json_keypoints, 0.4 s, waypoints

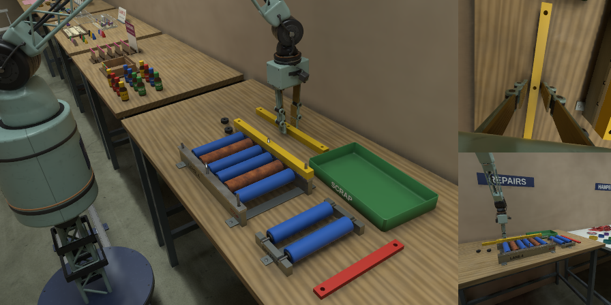R 812 -304 31, 0 0 -100, -100 0 0, 40. Base. Camera 71 -1301 715, 37 76 -54, 86 -49 -10
{"arm": {"points": [811.7, -304.6, 151.2, 841.4, -304.4, 31.1, 781.7, -304.6, 31.2]}, "base": [0.0, 0.0, 0.000]}

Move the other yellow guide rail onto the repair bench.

{"arm": {"points": [801.1, -311.4, 186.8, 833.3, -311.3, 66.7, 768.6, -311.4, 66.8]}, "base": [0.0, 0.1, 0.000]}
